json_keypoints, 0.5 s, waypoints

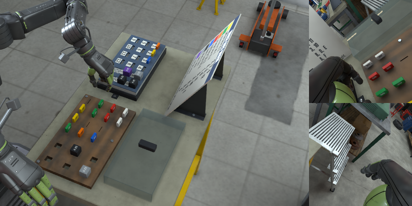R 597 -272 282, 0 0 -100, 100 0 0, 96, tips 15 -12 123, 21 106 124, 4 106 125, -13 107 122, -28 104 102. L 453 262 87, 0 0 -100, -100 -7 0, 21, tips 15 -22 124, 15 -71 125, 6 -43 73, -10 -40 65, -21 -39 59. Camera 1019 -614 1138, -26 63 -73, 89 45 7
{"right": {"points": [597.6, -272.2, 402.3, 539.4, -272.5, 282.4, 655.4, -272.4, 282.1], "thumb": [15.0, -12.1, 123.1], "index": [21.1, 105.6, 124.2], "middle": [4.0, 106.3, 125.3], "ring": [-12.5, 106.7, 121.6], "little": [-28.1, 104.4, 102.2]}, "left": {"points": [452.6, 261.3, 207.5, 432.3, 260.2, 87.5, 472.7, 263.1, 87.4], "thumb": [14.9, -21.8, 124.0], "index": [14.7, -71.3, 125.5], "middle": [6.3, -43.4, 72.9], "ring": [-10.2, -40.4, 65.3], "little": [-21.4, -38.9, 59.0]}}

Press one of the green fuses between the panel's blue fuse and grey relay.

{"right": {"points": [597.6, -273.3, 402.1, 539.4, -273.5, 282.2, 655.4, -273.4, 282.0]}, "left": {"points": [421.4, 107.3, 195.5, 400.9, 106.0, 75.5, 441.3, 108.9, 75.5], "thumb": [15.0, -21.9, 124.0], "index": [14.6, -70.8, 125.4], "middle": [5.7, -43.5, 73.7], "ring": [-10.3, -40.4, 65.7], "little": [-21.2, -39.4, 58.3]}}
